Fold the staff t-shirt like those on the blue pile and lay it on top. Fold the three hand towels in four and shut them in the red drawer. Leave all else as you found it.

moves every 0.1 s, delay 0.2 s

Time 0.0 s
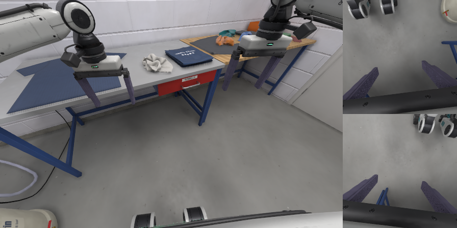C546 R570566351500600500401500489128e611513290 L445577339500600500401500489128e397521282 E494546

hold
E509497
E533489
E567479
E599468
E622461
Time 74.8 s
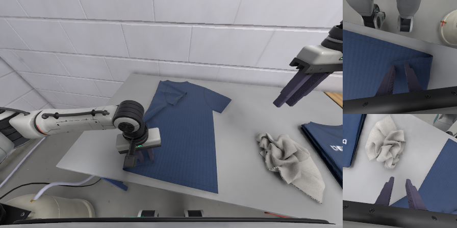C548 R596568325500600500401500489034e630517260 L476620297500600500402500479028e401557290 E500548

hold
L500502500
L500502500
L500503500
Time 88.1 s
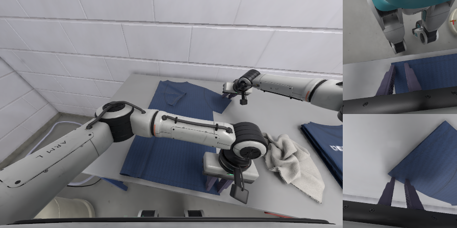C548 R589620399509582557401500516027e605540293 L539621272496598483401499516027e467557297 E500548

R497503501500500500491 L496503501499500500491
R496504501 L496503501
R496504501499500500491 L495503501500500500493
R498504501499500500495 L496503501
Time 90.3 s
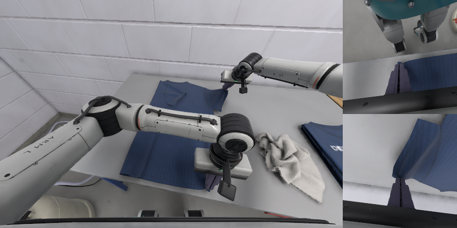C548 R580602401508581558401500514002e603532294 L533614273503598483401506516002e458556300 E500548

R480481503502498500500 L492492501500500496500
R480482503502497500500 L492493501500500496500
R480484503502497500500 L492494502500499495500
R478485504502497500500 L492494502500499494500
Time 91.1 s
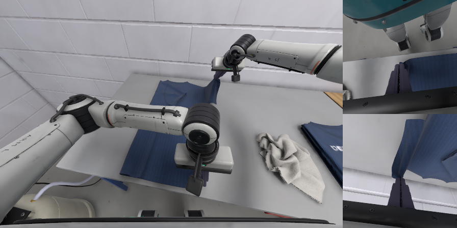C548 R562587403504578563400500506002e598526297 L526608274519597484403521515002e441557302 E500548

R490496501 L496498501500500498500
R495498501
hold
hold
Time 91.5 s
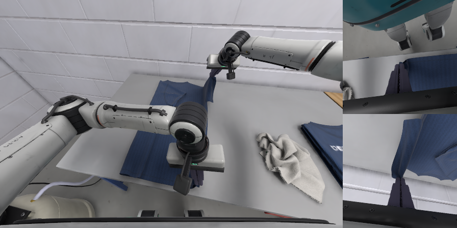C548 R557585404503577563400500505002e595525298 L524607274522596484404524515002e437557302 E500548

hold
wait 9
R495498501501499500500 L498499500500500499500
R490496501 L496498501500500497500
R484495502501498500500 L493498501500500496500
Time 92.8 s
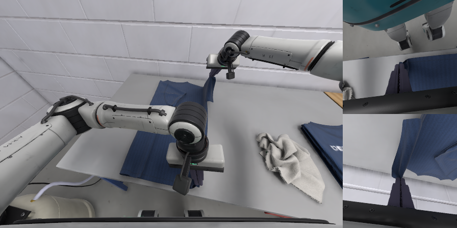C548 R557585404503577563400500505002e595525298 L524607274522596484404524515002e438557302 E500548

R480494503502497500500 L492498501500499495500
R477494504502497500500 L491497502500499494500
R474495504502497500500 L489497502500500494500
R472497504502497500500 L489498502500500493500
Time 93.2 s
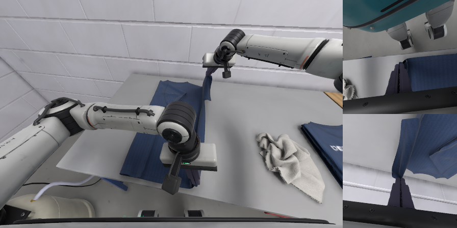C548 R551583405501576565400499502002e592525299 L521606275528595485406530514002e431559301 E500548

R472498504503497500500 L489499502499499493500
R472500504503496501500 L489500502499499493500
R472502504503496501500 L488500502500499493500
R472503505502497500500 L488501502501500493500
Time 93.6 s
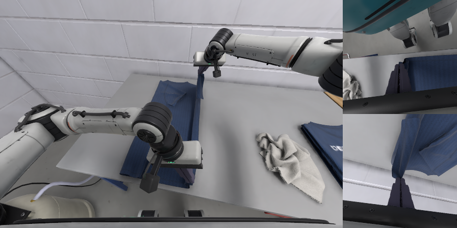C548 R538581407497573568400499497002e585525302 L516605276539591485410541513002e416562296 E500548

R472504504502497500500 L489501502500500493500
R472504504503496500500 L489501502500499494500
R474505504503496500500 L489502502500499494500
R474508504502497500500 L489503502500499493500
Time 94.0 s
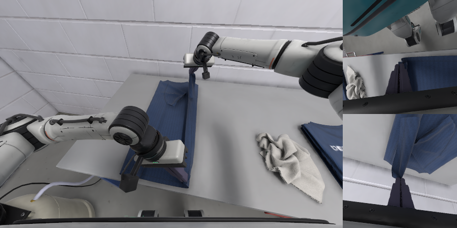C548 R527582408494572569400499492002e579526304 L511605276547587485414549513002e407564290 E500548

R473512504502497500500 L489504502500500493500
R475513504503497500500 L490504502500500494500
R477514503503497500500 L491505501500499494500
R478516503502497500500 L491506501500499495500
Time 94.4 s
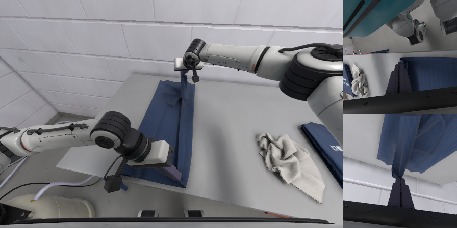C548 R515586410490569571401500487002e570529305 L507607277556582486419557512002e395566282 E500548

R478517503502498500500 L491506502501499495500
R480519503502498500500 L492507502500500495500
R482521503502498500500 L492508501500500496500
R485523502501498501500 L493508501500500496500
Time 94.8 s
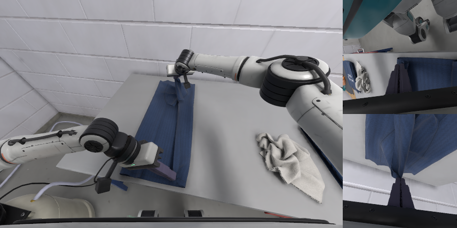C548 R504594412487567573402500483002e560536306 L502609278563576488425565512002e385567271 E500548

R487524502501498501500 L495509501500499496500
R489524502501498500500 L496510501500499497500
R491524501 L496510501
R494522501501499500500 L497509500500500499500
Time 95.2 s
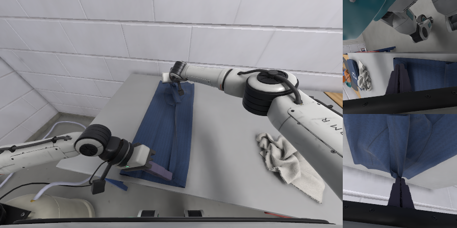C548 R497604413484565574402500480002e552544305 L499613279568572488429569511002e381568265 E500548

R496520500 L499507500500500499500
R498516500 L499506500500500499500
R499511500 L499504500
R500506500 L500502500
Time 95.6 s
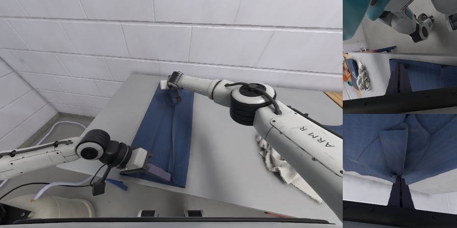C548 R495613413483565574402500478002e548549304 L498616279569571488430570511002e381568263 E500548

hold
hold
hold
hold
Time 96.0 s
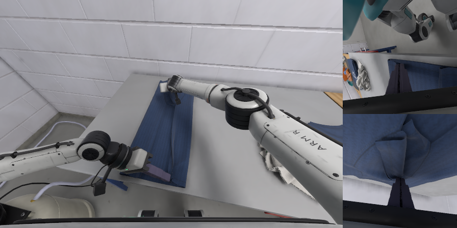C548 R495616413484565574402500478002e547551303 L498618279569571488430570512002e380568262 E500548

R500498500500500500510 L499499500500500500510
R499497500500500500511 L499498500500500500509
R499496500 L499498501
R498496500500500500518 L498499501500500500514
R499496501 L498499500
R499496500 L499499500
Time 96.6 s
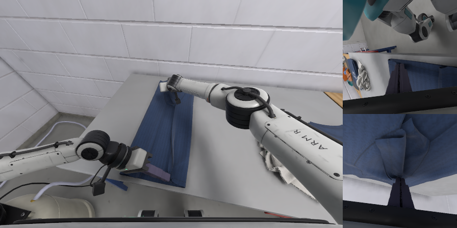C548 R494615413484565574402500478002e547550303 L498617279569571488430570512002e380568262 E500548

L499499500
hold
hold
R500500500
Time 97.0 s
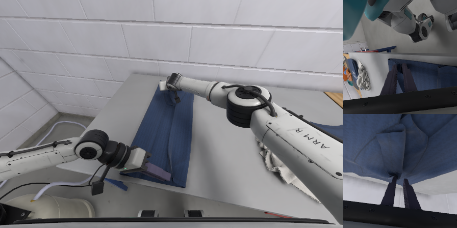C548 R494613413484565575402500479020e547549303 L497617279569571488430570512016e380567262 E500548

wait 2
R499493498500500500504 L496496501500500499504
R497485496500500500510 L491492501500500500509
R497479493 L487488502
R497476490499501500500 L484486504500500502511
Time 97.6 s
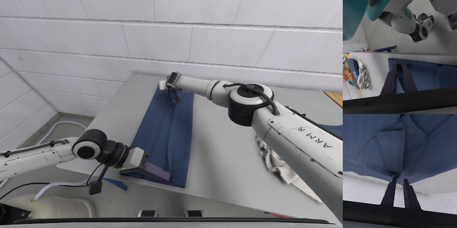C548 R494611412484565575402500479021e548548304 L496615279570571488430571512016e379567261 E500548

R501474486495502499500 L482484505501500505500
R505474480492503499500 L481483506502500508503
R514475475491504499500 L481483507502500510500e498482508
R520476472490504499504e525469500 L482482507501500510500
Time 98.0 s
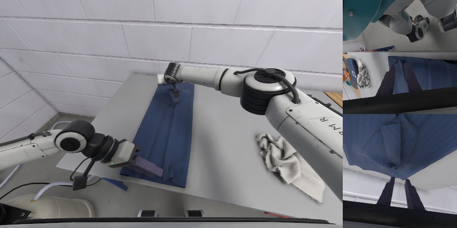C548 R494600407486568572402500481030e553540306 L489609281566575489426567512030e375561259 E500548

R525478469490504498500e528472498 L483483507501500510500
R527481466490504498505e532476495 L483484506502501510505
R528483465490504499500 L483485507502501511500
R528485465489504499500 L483485508501500511500
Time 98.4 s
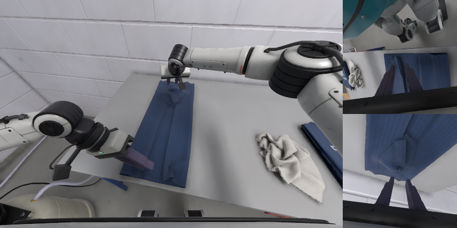C548 R503590394492577563401500487035e565528306 L481601284554584491417554514034e375554262 E500548

R525488466490504499500 L483486509501500509500
R522490467491504499500 L483487509501500507500
R521492467491504500500 L483487509501500506500
R521492467491504500500 L482487510501500506500
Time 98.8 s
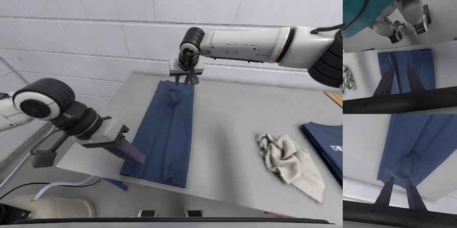C548 R515583377497586551400500493035e580518302 L472594288540591493410540515035e376548267 E500548

R521492466491503500500 L482488510501500506500
R520492465491503501500 L482488510501500506500
R520492465492503501500 L482488510501500506500
R520493465492503500500 L482488510501500506500
